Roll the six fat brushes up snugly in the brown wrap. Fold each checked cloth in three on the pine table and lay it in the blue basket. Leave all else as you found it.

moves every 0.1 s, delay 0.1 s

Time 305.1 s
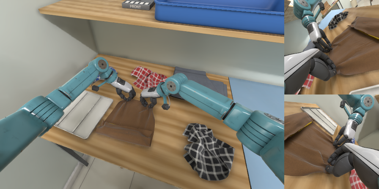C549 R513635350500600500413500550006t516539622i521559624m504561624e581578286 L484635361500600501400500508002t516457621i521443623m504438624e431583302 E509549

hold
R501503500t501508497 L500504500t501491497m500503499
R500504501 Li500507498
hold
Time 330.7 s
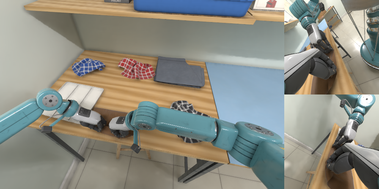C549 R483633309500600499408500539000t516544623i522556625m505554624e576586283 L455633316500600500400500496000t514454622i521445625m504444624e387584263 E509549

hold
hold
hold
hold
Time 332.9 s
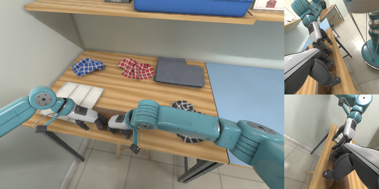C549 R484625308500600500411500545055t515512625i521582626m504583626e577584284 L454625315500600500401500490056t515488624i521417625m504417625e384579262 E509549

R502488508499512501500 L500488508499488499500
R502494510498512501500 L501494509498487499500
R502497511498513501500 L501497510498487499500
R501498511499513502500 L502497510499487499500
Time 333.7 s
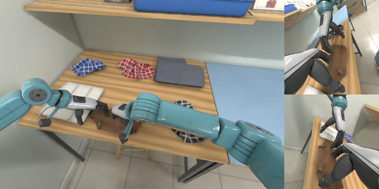C549 R486620317496600497433499575085t515497625i521596626m504597626e574586283 L455620323503600495412501453086t515504625i521403625m504403625e385580263 E509549

R502498511499513502500 L502497510498487499500
R502498510499513502500 L501497510499487499500
R502497510499513501500 L501498509499487499500
R502498510499513501500 L501498509498487499500
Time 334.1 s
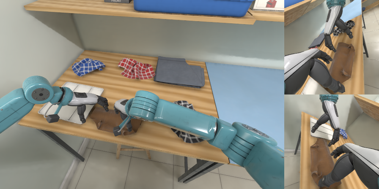C549 R486619321493600497449499586085t515497625i521596626m504597626e571587282 L455619327506600494422501437086t515504625i521403625m504403625e386582263 E509549

R501500509499513502500e494500501 L501500508498487499500
R500503508499513502500 L502503507499487499500
R500504507500513502500 L502504506499487498500
R500505506500513502500 L502505506499487498500
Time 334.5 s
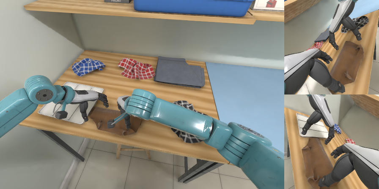C549 R487619325489599497469499595085t515497625i521596626m504597626e568587282 L456619331510599492438500422086t515504625i521403625m504403625e388585264 E509549

R500505506500513502500 L501505506499487498500
R500505506499513502500 L502505506499487498500
R500505506499513502500 L501505506499487498500
R500505506500513502500e494498501 L502505506499487498500
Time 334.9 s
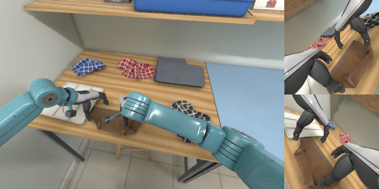C549 R487621328485599498489500599085t515497625i521596626m504597626e565590280 L457621333514599493454500411086t515504625i521403625m504403625e391589263 E509549

R500505506500512502500e497493506 L501505505500488499500
R500504505500510501500e498491507 L501504504500490499500
R500503503500507501500e498493505 L501503503499493499500
R500502502500505501500 L501502503499495499500
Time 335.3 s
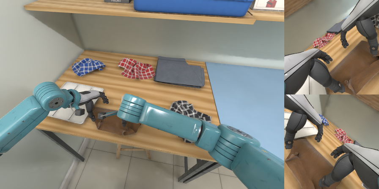C549 R486623330483599501503500600085t515497625i521596626m504597626e563587283 L458623335517598494467500406086t515504625i521403625m504403625e394592262 E509549

Re500497503
hold
hold
hold
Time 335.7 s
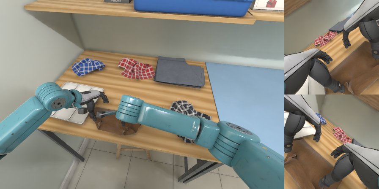C549 R486623330483598501506500600085t515497625i521596626m504597626e563586283 L458623336517598494470500405086t515504625i521403625m504403625e395593262 E509549

Rt500501500i500499500m500498500 Lt500498500i500503500m500503500
R500502501t500504500i500496500m500496500 L499502500t500496500i500505500m500505500
R500503501e502496502 L499503500501500500500m500505500
R500504501501500500500t500503500i500497500m500496500e502495503 L498504501t500496500
R500505501i499500500m500499500e502497502 L498505501t500498500i500502500
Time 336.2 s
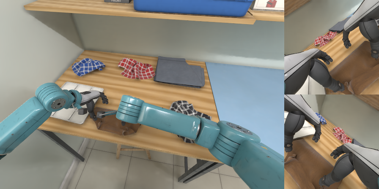C549 R486625331483598502506499600077t515501625i521592626m504593626e564585284 L458624336518598495470501405077t515500625i521408625m504408625e395593262 E509549

R500506501t500508500i500495500m500497499e501499501 L498506501t500492500i500506500m500503500
R501506501t500499500i500501500m500500499e501499501 L498505501501500500500t500501500i500501500m500501500
R501505500501500500500t500507500i500496500m500497499 L498505501t500501500i500498500
R500505500t500497499i500501499m500501500 L498506501m500499500
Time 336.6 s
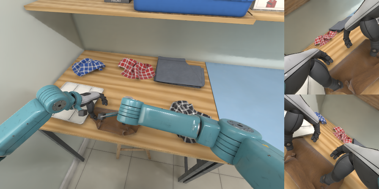C549 R487627331483598502506499600072t515504625i521591626m504591625e564585284 L457626336518598496470501405071t515497625i521411625m504410625e394593260 E509549

R500506500 L498506501501500500500
R500506501t500496500i500502500 L499506501
R500505500 L499505500
R500505500 L500505500
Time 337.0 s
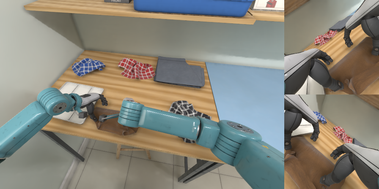C549 R487629331483598503506498600075t515502624i521591625m504592625e564586284 L456629337518598497470502405074t515498625i521409625m504409625e395594259 E509549

R500506500 L500506500
R500506500 L500506500
R500506500 L499506500
R500506500e500499501 L499506500
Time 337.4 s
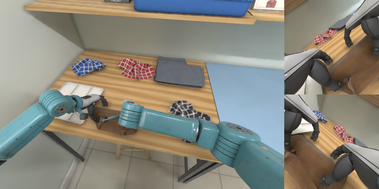C549 R487632331483598503506498600075t515502625i521591626m504592625e564587283 L456632337518598497470502405074t515498625i521409625m504409625e395594259 E509549

R500506500e500497502 L500506500
R500505500e500497502 L500506500
R500504500e500496503 L500505500
R500503500e501496503 L500503500
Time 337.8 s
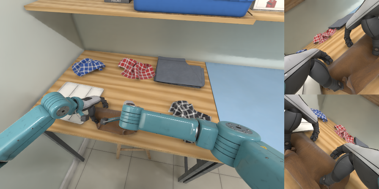C549 R487634331483598503506498600075t515502625i521591626m504592625e564585284 L456634337517598497470502405074t515498625i521409625m504409625e395595258 E509549

Re500498502
hold
hold
L500500500
hold
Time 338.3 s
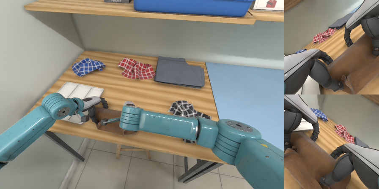C549 R487634331483598503506498600075t515502625i521591626m504592625e565585284 L456634337517598497470502405074t515498625i521409625m504409625e395595258 E509549

hold
Rt500502500i500498500m500498501 Lt500498500i500502500m500501500
Rt500503500m500498500
Rt500499500i500500499m500499500 Lt500501500i500501500
Rt500500499i500499500 Lt500501500i500501500
Rt500505500i500497500m500498500 Lt500496500i500504500m500502500
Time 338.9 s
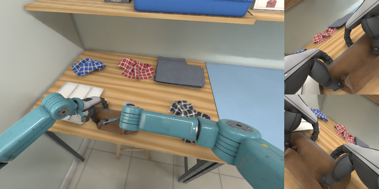C549 R487634331483598503506498600072t515503624i521590625m504590625e565585284 L456634337518598497470502405073t515498625i521410625m504410625e395595258 E509549

Rt500510500i500494501m500496500 Lt500491500i500506500m500504500
Rt500510500i500493500m500495500 Lt500491500
Rt500507500i500494500m500495500 Lt500492500i500506500m500504500
Rt500506500i500494500m500495500 Lt500493500i500506500m500505500
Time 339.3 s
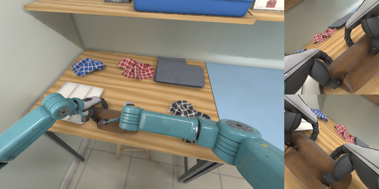C549 R487634331483598503506498600058t515511624i521584626m504585625e565585284 L456634337518598497470502405060t515489625i521416625m504414625e395595258 E509549

Rt500504500i500495500 Lm500505500
R500501500t500506500i500494500m500496500 Lt500493500i500506500m500504500
Lt500493499i500507500m500504500
Rt500508499i500493499m500497499 L500501500t500492499i500507500m500504500
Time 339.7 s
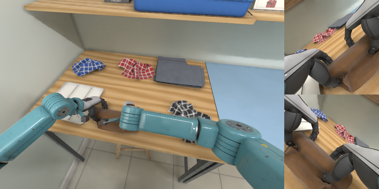C549 R487634331483598503506498600055t515512625i521583626m504581625e564585284 L456634337518598497470502405055t515488625i521418626m504418625e395595258 E509549

Lt500495499i500505499
Rt500509499i500493499 Lt500494499i500506499m500504499
Rt500508499i500493500m500496500 Lt500493499i500507499m500504499
Rt500507499i500493500m500496500 Lt500493500i500507500m500505500
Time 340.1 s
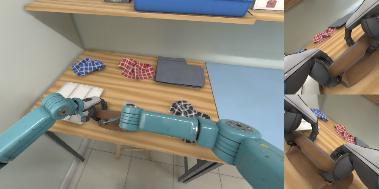C549 R487634331483598503506498600044t516519624i521578625m504577625e565585284 L456635337518598497470502405041t515480624i521425625m504423625e395595258 E509549

Ri500493499m500496500 Lt500494500m500504500
Rt500506500i500493499m500496500 Lt500494500i500505500m500504500
Rt500505500 Li500505500m500504500
Rt500505500i500495500m500497500 Lt500498500i500503500
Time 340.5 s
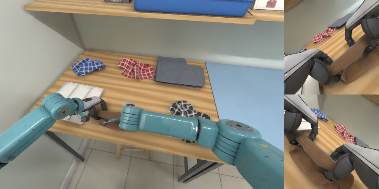C549 R487635331483598503506498600034t516524624i521573625m504573625e565585284 L456634337518598497470502405032t516475624i521430625m504428625e395595258 E509549

Rt500503500m500497500 Li500503500m500503500
Rt500501500
hold
Rt499500500 Lt499500500
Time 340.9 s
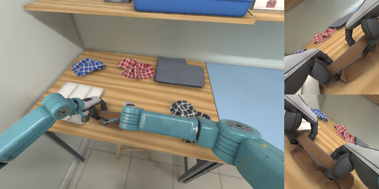C549 R487635331483598503506498600032t516524624i521571625m504571625e565585284 L456634337518598497470502405031t515476624i521430625m504430625e395595258 E509549

Rt500499500i500499500
Li500501500
hold
Rt500499500
Lt500501500
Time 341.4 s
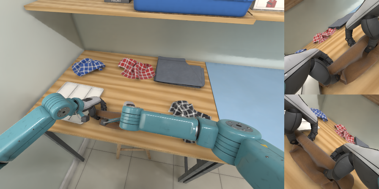C549 R487635331483598503506498600034t516522624i521571625m504571625e565585284 L456634337518598497470502405031t515476624i521430625m504431625e395595258 E509549

Ri500500501m500501500 Li499500500m500499501
Ri500501500 Lt500502500i500498500m500498501
Lm500497500
Ri500498500 Lt500499500i501500500m499500500
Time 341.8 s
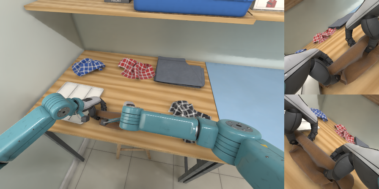C549 R487635331483598503506498600035t515522624i521572625m504571625e565585284 L456635337518598497470502405034t515478624i521429625m504429626e395595258 E509549

Rt500504500i500496500m500499500 Li500501500m500501500
Rt500508499i499494499m500498500 Lt500498500i500502500m500501500
Lt501493499i499504499m500502499
Ri500494499m500498500 Lt501492499i499506499m500503499
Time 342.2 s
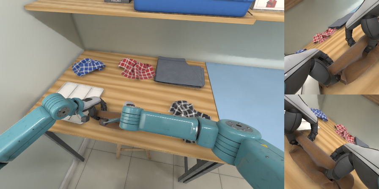C549 R487634331483598503506498600030t515525624i521570625m504570625e565585284 L456635337518598497470502405033t515477624i521430625m504429625e395595258 E509549

Rt500505499m500498500 Lt500492499
Lt500494499i500505499
Ri500495499m500498500 Lt500494499i500505499m500502500
Rt500505499
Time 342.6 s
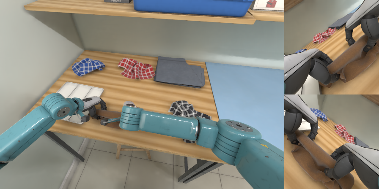C549 R487634331483598503506498600027t516527624i521569625m504569625e565585284 L456634337518598497470502405027t516473624i521431625m504431625e395595258 E509549

Li500506499
Ri499494499 Lt500494499m500502500
hold
Lt500493499
Rt500506499 L500501500i500506499m500502499
hold
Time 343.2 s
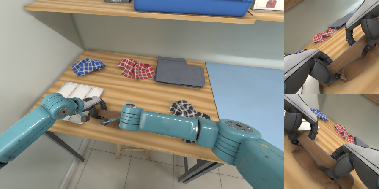C549 R487634331483598503506498600027t515526624i521568625m504568625e565585284 L456634337518598497470502405027t516473624i521431625m504432625e395595258 E509549

Ri500494499m500499500 Li500507499m500503499
hold
Lt500492498
Rm500498499
hold
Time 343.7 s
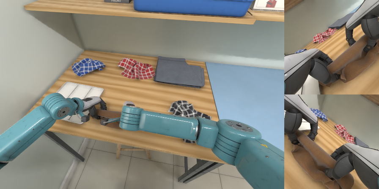C549 R487634331483598503506498600026t515526624i521568625m504568625e565585284 L456634337518598497470502405026t516473624i521432626m504433625e395595258 E509549

hold
hold
hold
hold
hold
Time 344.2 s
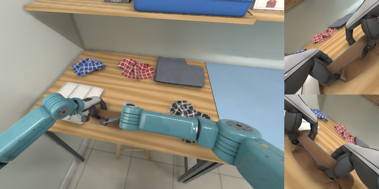C549 R487634331483598503506498600026t515526624i521568625m504567625e565585284 L456634337518598497470502405026t516473624i521432626m504433625e395595258 E509549

hold
hold
R500500501 L500499500
R500498501 L500497500
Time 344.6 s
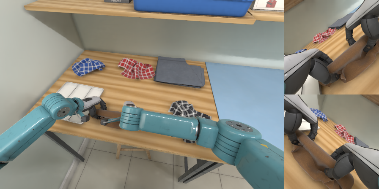C549 R487634331483598503506498600026t515526624i521567625m504567625e565585284 L456634337518598497470502405025t516473624i521433625m504433625e395595258 E509549

R500494500 L500495501
R500491501t500505499m500499500 L500492501t500494499i500504499
R500489502t500505499m500499500 L500489502i500504499
R500488503t500505499i500495499m500499500 L500488503
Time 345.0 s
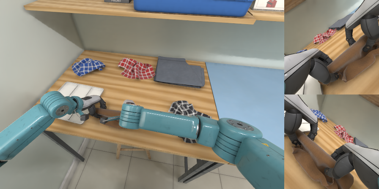C549 R487630332483598503506498600024t515528624i521566625m504567625e565584285 L456630337518598497470502405022t516471624i521434625m504434625e395594259 E509549

R501488504 L500488504t500496499
R501488505 L501488505t500497499m500501500
R501489505 L501488505i499503499
R501489506t500506499 L501489506t500498500
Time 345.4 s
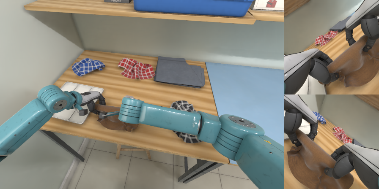C549 R487626333483598503506498600023t515528624i521566625m504567625e565582286 L456626339517598497470502405023t516471624i521434625m504434625e395593262 E509549

R501489506 L501489507
R502489507e501491505 L501489506
R502489506m500498500 L501489506
R501489506 L501489506i500502500
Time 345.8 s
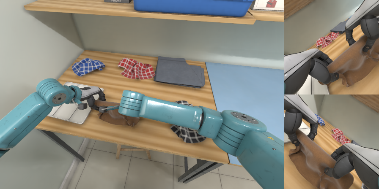C549 R488621336483598503506498600023t515528624i521566625m504567625e565578288 L457621342518598497470502405023t516472624i521434625m504434625e396592266 E509549

R501490506i500494499e500492505 L501491506t500498500
R501491505e501489506 L501491506t500499500i500502500
R501493504e502489505 L501494504
R500496502t500505500i500495499e501491504 L501495502
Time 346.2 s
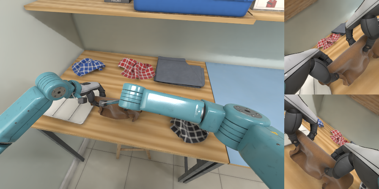C549 R488617339483598503506498600023t515528624i521566626m504566625e565574290 L457618344517598497470502405023t516472625i521434626m504434625e397592269 E509549

R500498501t500504500i500496499e501495503 L500498501
Rt500503500
hold
Rt500503499
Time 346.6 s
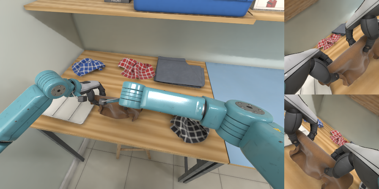C549 R488617339483598503506498600023t515528625i521566626m504566625e566573291 L457617344518598497470502405023t516472625i521434626m504434625e397591269 E509549

Rt500502499i500497499m500499500
hold
Rt500502500 Li500501500
Rt500502500
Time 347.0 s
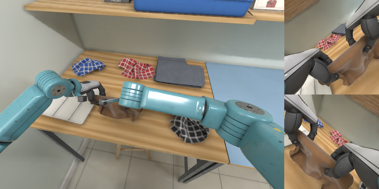C549 R488617339483598503506498600024t515527624i522566625m504566625e566573291 L457617344518598497470502405024t516472625i521434626m504434625e397591269 E509549

hold
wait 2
Rt500502500
hold
hold
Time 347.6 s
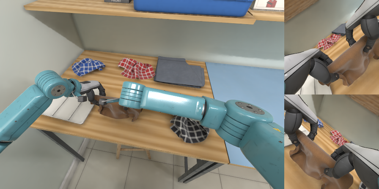C549 R488617339483598503506498600024t515527625i522566625m504565625e566573291 L457617344518598497470502405024t516472625i521434626m504434625e397591269 E509549

hold
Ri499498500
hold
hold
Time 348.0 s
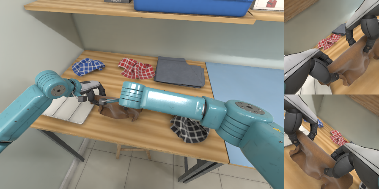C549 R488617339483598503506498600024t515527625i521566626m504565625e566573291 L457617344518598497470502405024t516472625i521434626m504434625e397591269 E509549

hold
hold
hold
hold
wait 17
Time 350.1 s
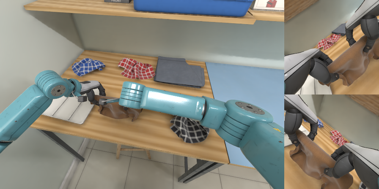C549 R488617339483598503506498600024t515527625i521566626m504565625e566573291 L457617344518598497470502405024t516472625i521434626m504434625e397591269 E509549

hold
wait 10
R501499504 L501499503
R502498508 L502498508
R503496513e500490504 L502496514
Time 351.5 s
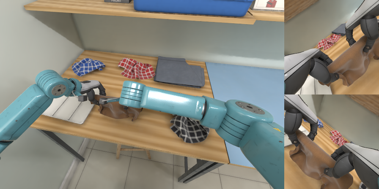C549 R488617341483598503506498600024t515527625i521566626m504565625e566573291 L458617346518598497470502405024t516472625i521434626m504434625e398591270 E509549

R503495518e499484507 L503495518
R503495520e498485506 L504495520
R504496519e498491503 L504495519
R503496515e498495502 L503496515
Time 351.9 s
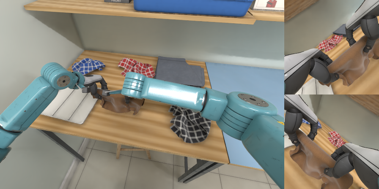C549 R490615348483598503506498600024t515527625i521566626m504565625e565567293 L459615354517598497470502405024t516472625i521434626m504434625e402591277 E509549

R502497510e498497501 L502497510
R501498506
hold
L500500500
